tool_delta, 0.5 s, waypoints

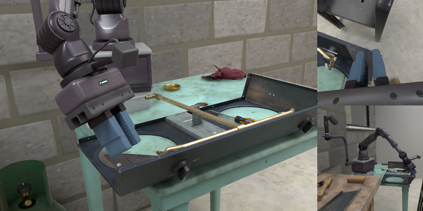R -60 192 408, 47 84 -27, -51 0 -86, 12. Camera 307, -1 32 95, 100 4 0

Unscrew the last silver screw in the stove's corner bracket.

R496508505463498556500
